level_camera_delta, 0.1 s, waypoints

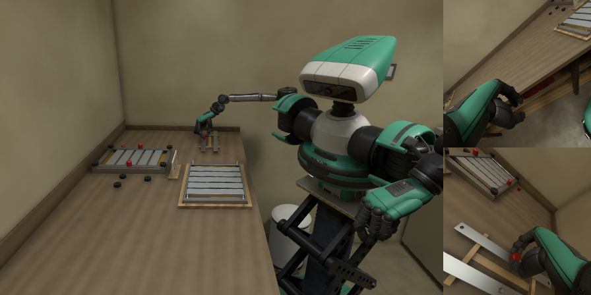R -84 524 1457, -1 100 0, -100 -1 -4, 13, tips 16 30 124, 24 56 125, 7 60 124, -10 43 56, -22 42 51. L 322 379 471, 1 100 1, 100 -1 5, 16, tips 15 -31 125, 23 -62 126, 7 -62 126, -10 -40 66, -21 -39 59. Base. Camera 573, 1 38 93, 100 -3 0

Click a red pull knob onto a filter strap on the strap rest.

R498503502499499499487t502517495i498493498m499492497r500500500l500500500 L499499500500501499501t500500500i500501499m500501499r500500500l500500499 B500500500
